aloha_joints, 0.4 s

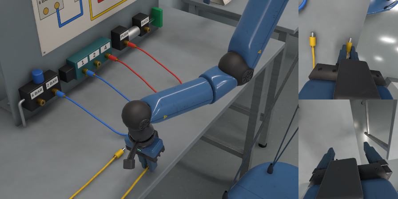R joints 3 22 88 0 -105 -3, 580 -240 134, 9 0 -100, 0 -100 0, 94. L joints 73 17 76 5 -105 -156, 220 609 33, 3 -23 -97, -99 -11 0, 14. Torso joints 802. Base. Camera -362 1274 955, 52 -60 -61, -76 -65 -1
[1.276, 0.302, 1.327, 0.094, -1.837, -2.722, 0.15, 0.052, 0.385, 1.533, 0.005, -1.831, -0.052, 1.00, 0.802, 0.000, 0.000, 0.000]

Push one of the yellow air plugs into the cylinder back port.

[1.119, 0.077, 1.743, 0.059, -1.879, -2.326, 0.00, 0.051, 0.385, 1.534, 0.004, -1.832, -0.051, 1.00, 0.802, 0.000, 0.000, 0.000]
